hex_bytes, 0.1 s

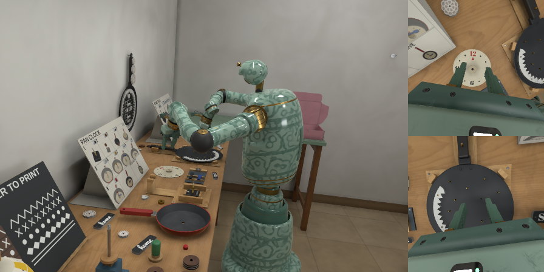R -2 543 1781, -35 94 -1, -4 0 100, 43. L -141 499 1497, -21 94 27, 79 0 62, 43. Base. Camera 631, 2 28 96, 100 -8 0

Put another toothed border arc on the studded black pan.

8008008008008008009BB8058028018008008009B08756B27CD
